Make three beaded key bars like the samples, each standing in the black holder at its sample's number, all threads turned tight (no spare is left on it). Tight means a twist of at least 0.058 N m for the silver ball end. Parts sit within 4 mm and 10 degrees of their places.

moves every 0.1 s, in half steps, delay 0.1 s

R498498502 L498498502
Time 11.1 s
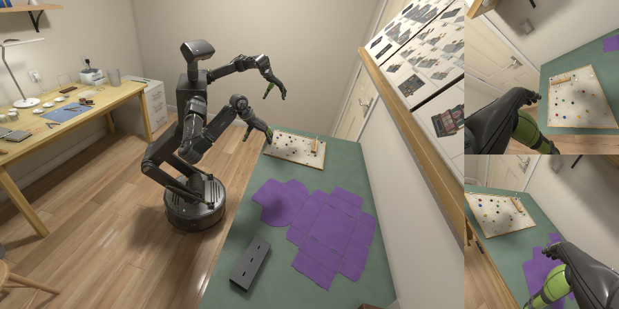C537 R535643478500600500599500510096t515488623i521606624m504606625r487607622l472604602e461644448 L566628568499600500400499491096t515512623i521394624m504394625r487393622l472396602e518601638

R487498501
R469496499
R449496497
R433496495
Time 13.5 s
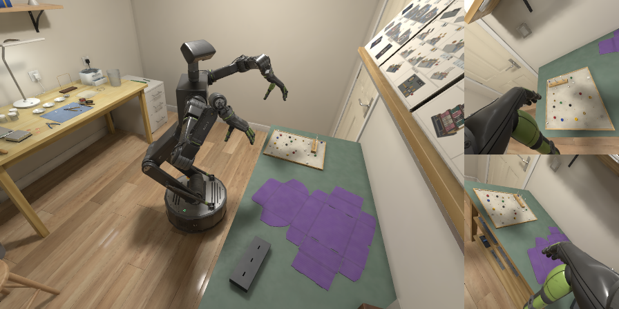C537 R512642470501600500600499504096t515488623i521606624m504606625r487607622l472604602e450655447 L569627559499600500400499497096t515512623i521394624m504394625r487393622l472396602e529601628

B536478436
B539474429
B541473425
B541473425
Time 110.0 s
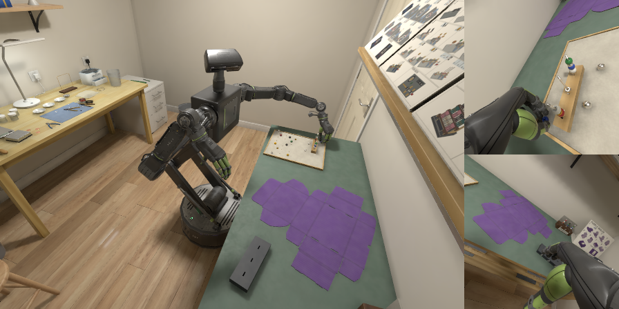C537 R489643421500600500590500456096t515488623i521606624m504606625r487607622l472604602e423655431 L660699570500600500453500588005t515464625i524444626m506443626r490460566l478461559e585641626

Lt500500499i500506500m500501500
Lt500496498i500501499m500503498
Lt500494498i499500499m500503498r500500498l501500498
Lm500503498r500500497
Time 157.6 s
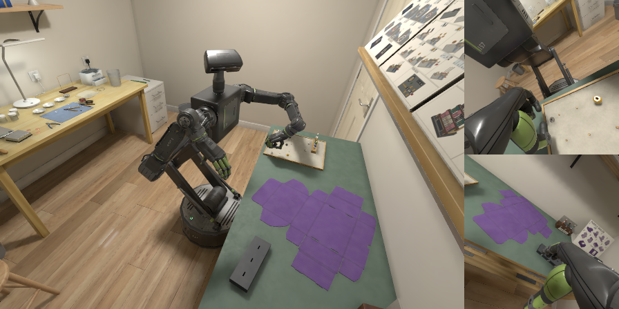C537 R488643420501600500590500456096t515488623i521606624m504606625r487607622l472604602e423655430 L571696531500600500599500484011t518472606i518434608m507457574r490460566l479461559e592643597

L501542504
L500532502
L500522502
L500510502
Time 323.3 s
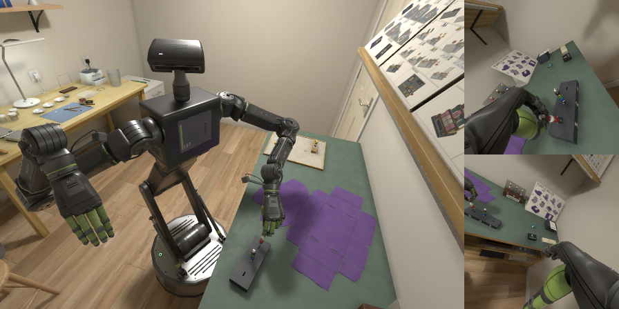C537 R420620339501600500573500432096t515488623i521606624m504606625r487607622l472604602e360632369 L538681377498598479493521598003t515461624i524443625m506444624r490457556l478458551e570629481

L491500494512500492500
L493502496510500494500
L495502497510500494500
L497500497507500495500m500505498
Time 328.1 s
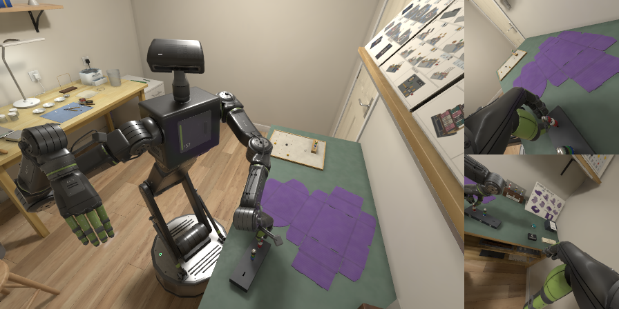C537 R420620339501600500573500432096t515488623i521606624m504606625r487607622l472604602e360632369 L535682372500600500437500423010t515466625i524440625m506440626r490460566l479461560e530622426

L501498504500506500500t501489496i499505498m500506497r500500497l500500497
L501498504500540500500t501489496l501500497e528486512
L501496504500582500500i499505498r500500497l501500497
L501498504500606500500t501488496i499506498m500506498r500500497l501499497
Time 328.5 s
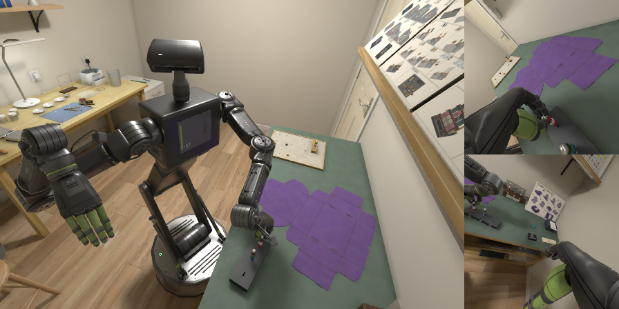C537 R420620339501600500573500432096t515488623i521606624m504606625r487607622l472604602e360632369 L535682372500600500411500454007t516463624i524441625m506442625r491460563l479461556e537620429

L501498504500608500500t501487496i499507498r500500497e570500552
L499496504500608500500r500500497l500500498
L500498502500608500500i499506498r500500497l500500498
L500498500500610500500t500490497i499504499m499505498l500500498
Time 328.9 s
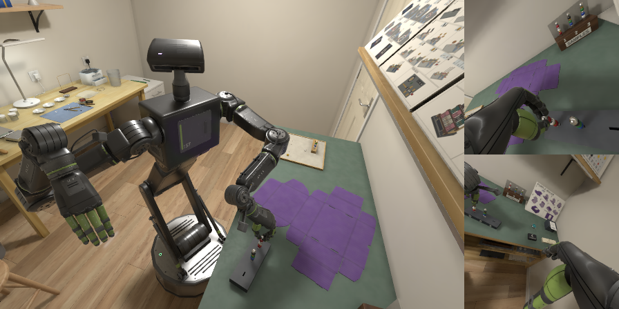C537 R420620339501600500573500432096t515488623i521606624m504606625r487607622l472604602e360632369 L535682372500600500406500533006t516463624i524442625m507442625r491460559l479460553e552618441

L498498500500610500500t500492497i499503499m499504498r499499498l500499498
L498498502500608500500t499493498i499502499m500503499
L500498502502610500500t499495498i499502499m500502499
L500498502502602502500r500498499l500499500
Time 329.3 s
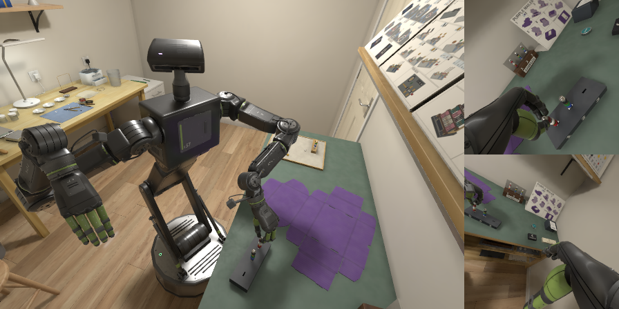C537 R420620339501600500573500432096t515488623i521606624m504606625r487607622l472604602e360632369 L535682372501600501458500591007t516464624i524441625m506442625r490459558l479459552e564615456

L499498504500592502500r500498500e523480542
L499498504500584502500t500492498i499504499m500503499r500498500
L500498502500572502500t500489496i499505498m500504498r500499499
L500498500500564502500t500488496i499506498m500505498
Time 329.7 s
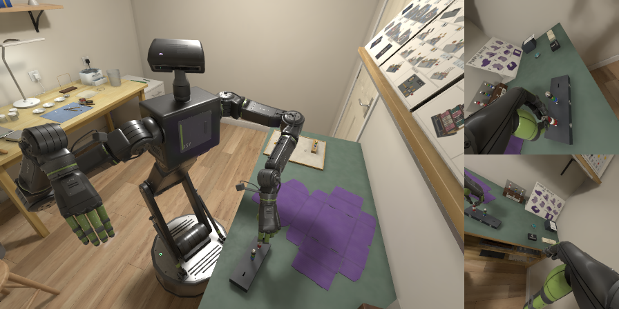C537 R420620339501600500573500432096t515488623i521606624m504606625r487607622l472604602e360632369 L534682372500600500509500600006t515463624i523441625m506442625r490457557l478459552e567610463

L502498500500560500500t500490497l500500499
L502500502500562500500t500490497
L500498502500564500500e493562494
L499498504500566500500e485580486
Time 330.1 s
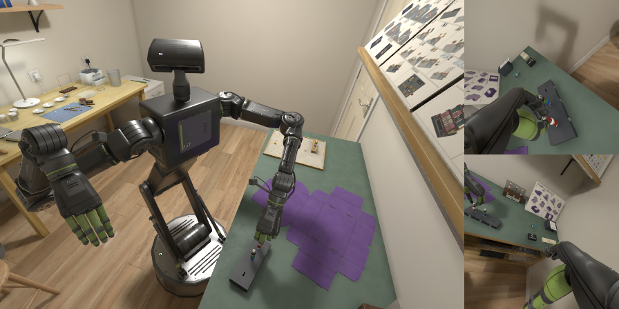C537 R420620339500600500573500432096t515488623i521606624m504606625r487607622l472604602e360632369 L535682371500600500557500582006t515463624i523442625m506443625r490457556l478459551e567616463

L501500504500574500500t499491497i499504499m500504498e474572472
L501500504500588500500t499492497
L500500502500600500500t499493498m500503499
L500500502500606500500
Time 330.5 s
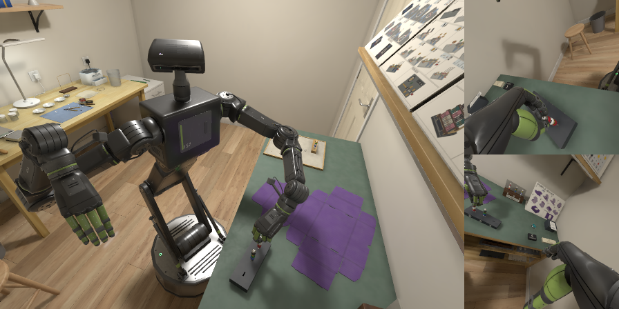C537 R420620339500600500573500432096t515488623i521606624m504606625r487607622l472604602e360632369 L535682372499600500595501530007t515464624i523442625m506442625r490457556l478459551e559627452

L499498504500592500500
L499498504500554498500i500503499
L499498504t499493498
L501498504500504498500t499493498i500502499m500502499
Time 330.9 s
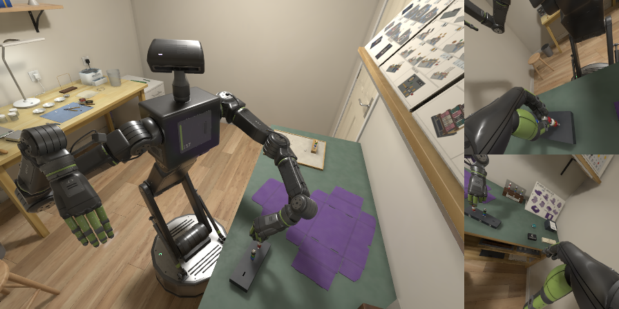C537 R420620339501600500573500432096t515488623i521606624m504606625r487607622l472604602e360632369 L534682372499600500600501497007t515464624i524442625m506443625r490457556l478459551e550626441

Lt499494498
Lt500496499i499500500m500501499l500500501
L499498504500486498500t500498499i499500500r500500501
L502500502500446498500t500499500i500501500m500501500r500500501l501500500
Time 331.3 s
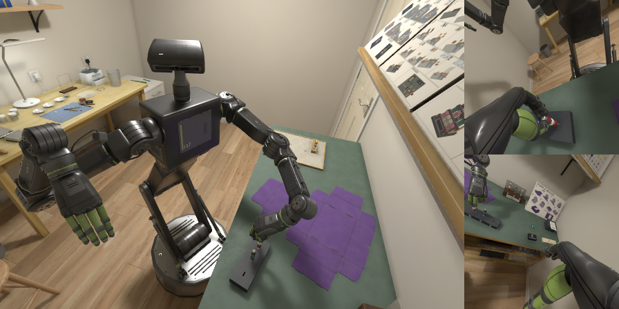C537 R420620339501600500573500432096t515488623i521606624m504606625r487607622l472604602e360632369 L534682372500600500600500500008t514464624i523441625m506442625r490457557l478459551e550626441

L502500502498408498500t500501500i501499500m500499500r500500499l500500499e569512585
L503498505498394500500t500503500i501497500m500496500r500500499
L499496504498396502500i500496500e556478582
L498496502498408502500i500498500
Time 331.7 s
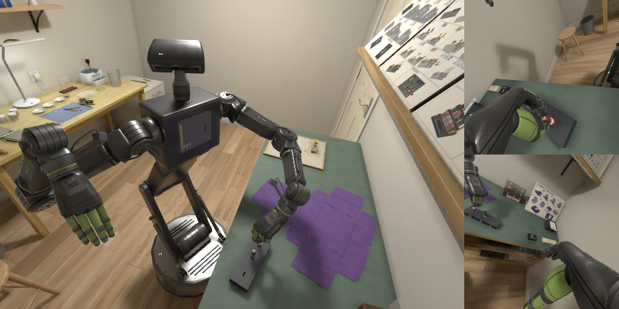C537 R420620339500600500573500432096t515488623i521606624m504606625r487607622l472604602e360632369 L535682372500600501576499565014t514467624i524439625m506439625r490457556l478459551e563625459

L498496500498422500500t501502500m500499500r500500501l501500501
L498498500498428500500m500499500r500502502l500500502e517460524
L500498502498430502500r500502506l500501503e510452508
L501496504498432502500i500499500r500500504l501502506
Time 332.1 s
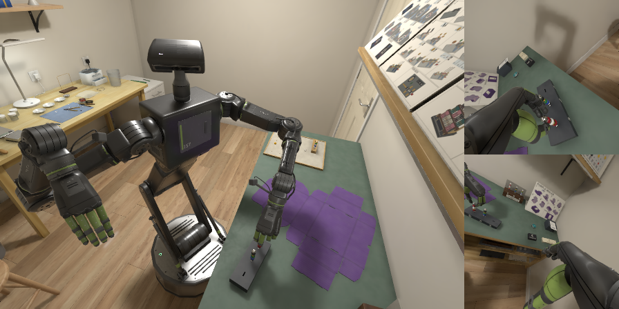C537 R420620339501600500573500432096t515488623i521606624m504606625r487607622l472604602e360632369 L535682372500600501531499595016t515469624i524438625m506437625r490459559l478459553e567617464

L499496504498434502500r500500503l501501504
L500498502498428500500r500500502l500500503
L502496500498418500500l500500502
L502496498498408500500r500500502
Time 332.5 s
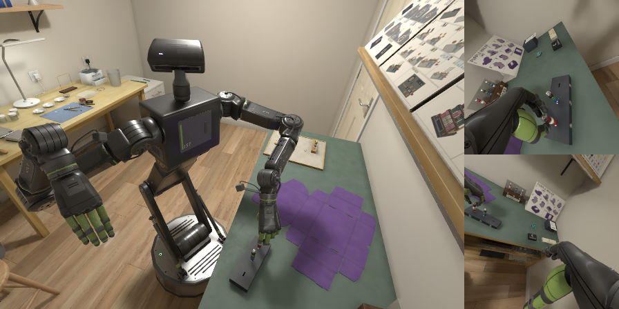C537 R420620339500600500573500432096t515488623i521606624m504606625r487607622l472604602e360632369 L535682372500600500479500598017t515469624i524437625m506437625r490459563l478460557e567617463

L502498500500398500500r500500502e467520444
L500498502500392500500l501500501
L500496502498388500500r500500502e444522422
L502498502500390500500
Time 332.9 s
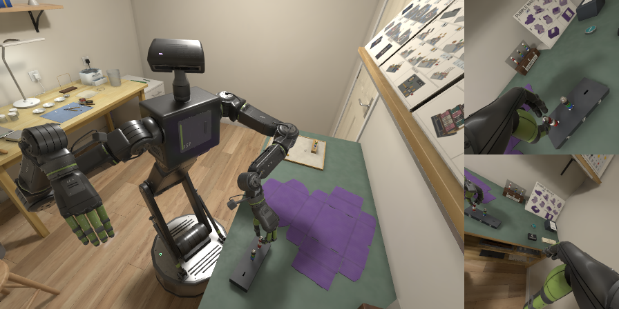C537 R420620339500600500573500432096t515488623i521606624m504606625r487607622l472604602e360632369 L535682371499600499417500555017t515469624i524437625m506437625r490459565l479460559e558622450

L501498504500390500500r500501501l500501501e431522425
L499500506502388500500e426506426
L499498506502388500500e423502432
L499498504502388500500e421504441
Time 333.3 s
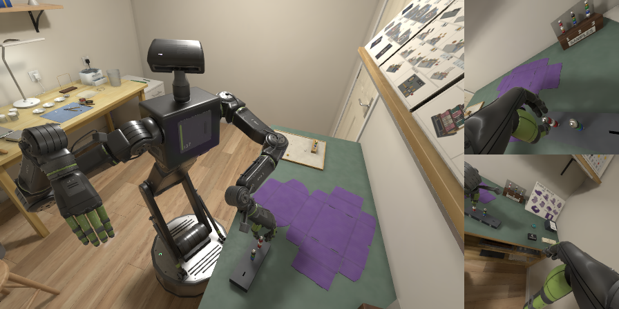C537 R420620339500600500573500432096t515488623i521606624m504606625r487607622l472604602e360632369 L535682372500600499402500478017t515469624i524437625m506437625r490460566l479461560e544625435

L499500506502390500500e420488443
L499500506502404500500e429474451
L499494504500444500500
L499496504498482500500
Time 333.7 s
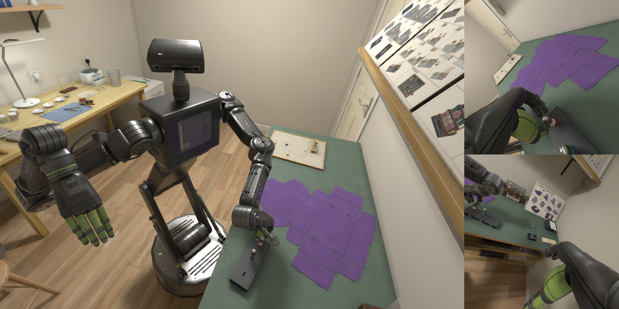C537 R420620339500600500573500432096t515488623i521606624m504606625r487607622l472604602e360632369 L535682372500600500437500423017t515469624i524437625m506437625r490460566l479461560e531622426

hold
hold
hold
Lt500498500i500501500m500502500
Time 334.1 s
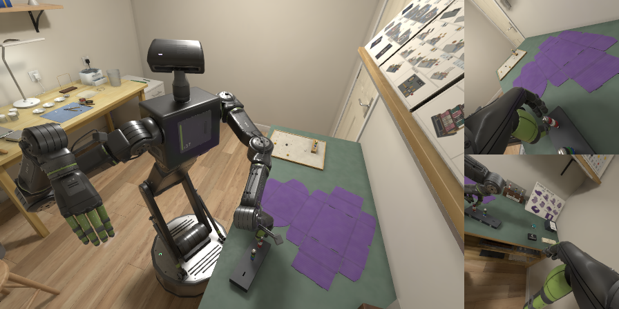C537 R420620339500600500573500432096t515488623i521606624m504606625r487607622l472604602e360632369 L535682372500600500437500423017t515469624i524437625m506437625r490460566l479461560e531622426

Lt500496500i500504500m500504500
Lt500496500m500504500
Lt500498500i499502500m500501500
Lt501490497i499504499m500504498r500499499l500499499
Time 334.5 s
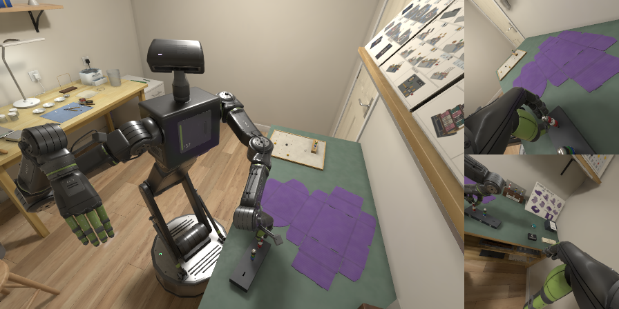C537 R420620339501600500573500432096t515488623i521606624m504606625r487607622l472604602e360632369 L535682372500600500437500423010t515466624i524440625m506441625r490460566l479461560e531622426

Lt502481493i498508497m500508496r500500497l501500497
L500498502500502500500t503477490i498511496m500511495l501500497
L502498502500532500500t503480492m500508497r500500497l501500497
L503500503500576500500i498511496r500500497l501500497e550484525
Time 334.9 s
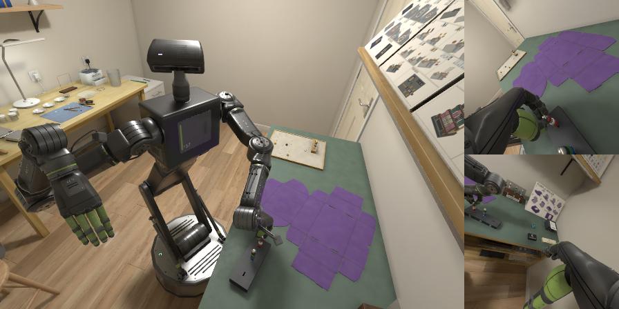C537 R420620339501600500573500432096t515488623i521606624m504606625r487607622l472604602e360632369 L535682372500600500425500434004t515462623i524441625m507443624r491460562l479461556e533622427

L503500503500602500500t502483493e567482539
L502500502500610500500t502484494i498510496m499506497r499500497l500500498e569494548
L502500500500610500500t502486495i498508497m499505498l500500498
L500500500500610500500t502488496m500504498r500499497
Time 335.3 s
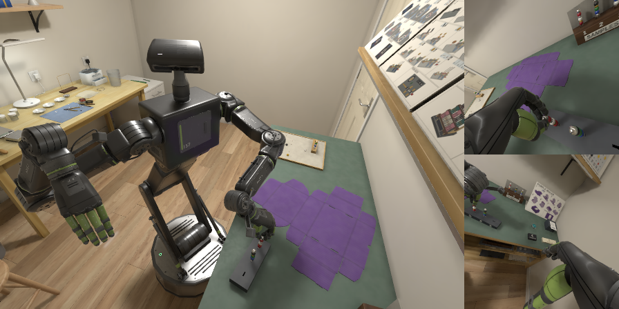C537 R420620339501600500573500432096t515488623i521606624m504606625r487607622l472604602e360632369 L535682372500600500400500498004t515462623i523441625m506444624r490460559l479461554e548619437

L500500500500610500500t502489496i499507497l500499498e565488566
L500500500500610500500i499506498m500503499r500499498
L500498500500610500500t501489496r499499499
L500498502500610500500t501488496i499507498r499499499l500499499e548478570
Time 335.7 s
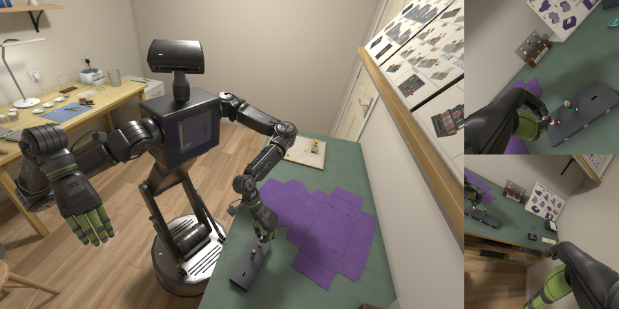C537 R420620339501600500573500432096t515488623i521606624m504606625r487607622l472604602e360632369 L535682372500600501430500571005t515463623i523441625m506444624r490459557l479460552e561616452

L500500502500604500500t501488496r500499499
L499500504500598502500i499508497m500504498r500498499l500499499
L499500504500588502500
L500500502500574502500e508478512
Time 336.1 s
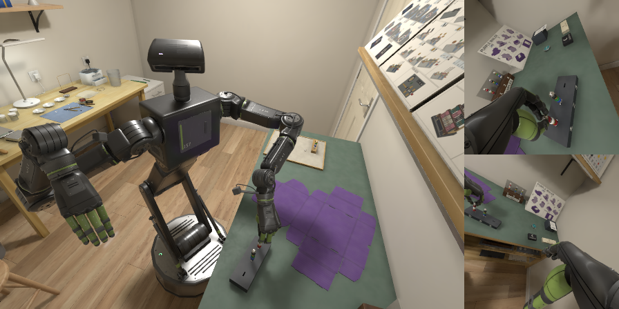C537 R420620339501600500573500432096t515488623i521606624m504606625r487607622l472604602e360632369 L535682372500600501501499600004t515462623i524442625m506444624r490457556l478459551e567612462

L500500502500564502500
L502500502500560500500
L502500502500560500500
L502500500500562500500e495558497
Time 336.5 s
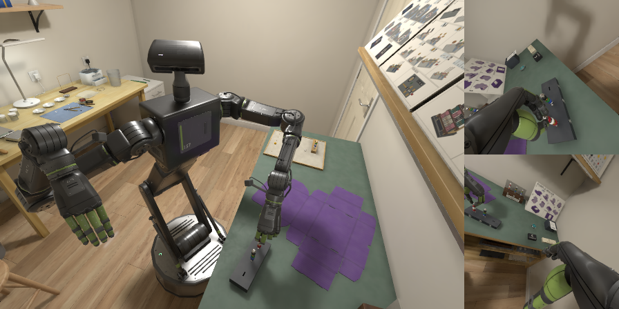C537 R420620339501600500573500432096t515488623i521606624m504606625r487607622l472604602e360632369 L535682371500600500544500590004t515462623i524442625m506444624r490457556l478459551e567612463

L500500502500564500500e488576491
L499500504500570500500e476580478
L501500504500584500500
L501502504500596500500
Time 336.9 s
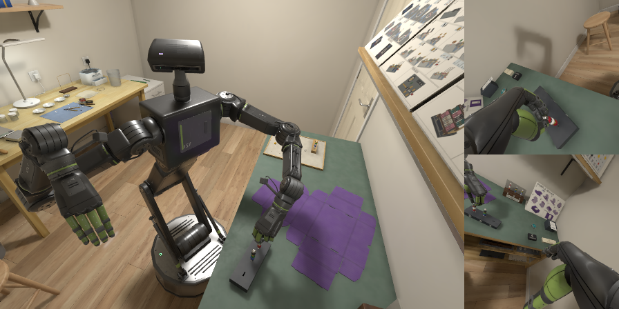C537 R420620339500600500573500432096t515488623i521606624m504606625r487607622l472604602e360632369 L535682372500600500585500553004t515462623i524442624m506444624r490457556l478459551e563626458

L500500502500602500500
L500500502502602498500
L499500504502568498500
L499500504500530498500
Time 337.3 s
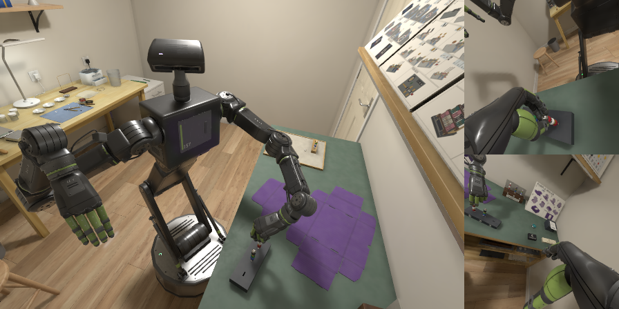C537 R420620338501600500573500432096t515488623i521606624m504606625r487607622l472604602e360632369 L534682371499600500600501499004t515463623i524442624m506444624r490457556l478459551e550626441

L501500506500506498500
hold
hold
hold
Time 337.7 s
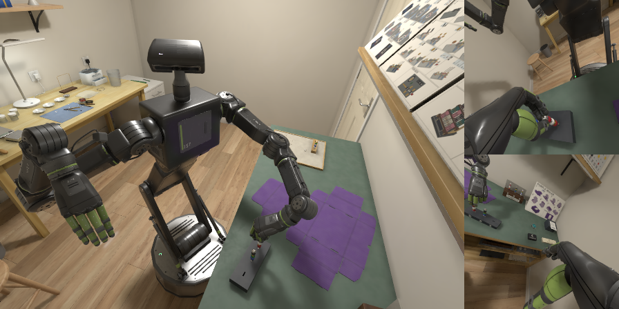C537 R420620339500600500573500432096t515488623i521606624m504606625r487607622l472604602e360632369 L535682372499600500600501496004t515463623i524442624m506444624r490457556l478459551e549626440

L500500502500456498500t500493498i499504499m500502500
L502500502500414498500t500499500i500501500m500501500e570510583
L503500507498396498500t501502500i500498500m500498500
L501500504498394498500t501503500i500497500m500497500e559490587
